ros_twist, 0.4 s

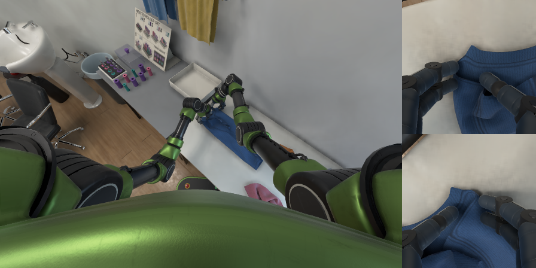R 647 -82 805, -1 2 -100, 34 -94 -2, 24, tips 0 -21 145, 12 20 147, -12 20 147. L 553 4 804, 1 -3 -100, 53 -85 3, 24, tips 0 21 146, 12 -20 147, -12 -20 147. Base. Head 3 66. Camera 94 3 1600, 40 2 -91, 5 -100 0

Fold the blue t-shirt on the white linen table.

right_twist: {linear: {x: -0.002, y: -0.001, z: -0.016}, angular: {x: -0.07, y: -0.02, z: -0.02}}
right_gripper: {position: 0.025}
right_thumb: {thumb_x: 0.000, thumb_y: 0.000, thumb_z: 0.000}
right_index: {index_x: 0.000, index_y: 0.000, index_z: 0.000}
right_middle: {middle_x: 0.000, middle_y: 0.000, middle_z: 0.000}
left_twist: {linear: {x: -0.001, y: -0.003, z: -0.017}, angular: {x: 0.04, y: 0.01, z: 0.00}}
left_gripper: {position: 0.024}
left_thumb: {thumb_x: 0.000, thumb_y: 0.000, thumb_z: 0.000}
left_index: {index_x: 0.000, index_y: 0.000, index_z: 0.000}
left_middle: {middle_x: 0.000, middle_y: 0.000, middle_z: 0.000}
cmd_vel: {linear: {x: 0.000, y: 0.000}, angular: {z: 0.000}}
head: {pan: 0.00, tilt: 0.00}
